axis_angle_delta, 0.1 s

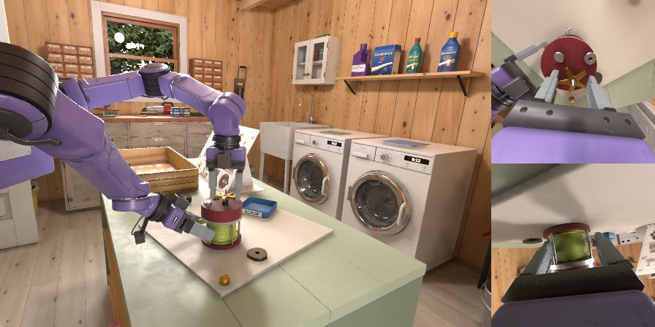R 492 203 51, 66 49 -56, -60 80 0, 80. L 552 209 148, 0 0 -100, 100 1 0, 54. Base. Camera 651 -466 394, -7 97 -23, 100 8 4

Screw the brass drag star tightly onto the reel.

right position: 0.0 0.0 0.0; rotation: 0.25 -0.61 -0.75 0.1; gripper: 7.0
left position: 0.0 0.0 0.0; rotation: 0.00 0.00 -1.00 38.0; gripper: 4.4
base: 0.0 0.0 0.0
